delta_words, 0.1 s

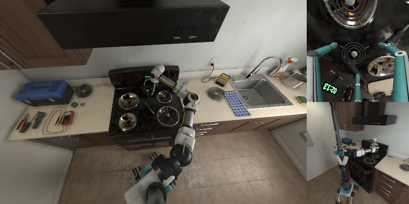R -29 847 746, -26 96 12, -77 -13 -62, 149, tips 0 -81 199, 69 41 200, -70 40 200. Base. Head -36 56. Camera 957, 0 83 55, 100 0 0

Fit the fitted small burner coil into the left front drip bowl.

R left 24 down 16 away 8 tipaway 4 ccw 9 tipleft 1t500500500i500500500m500500500 B500500500
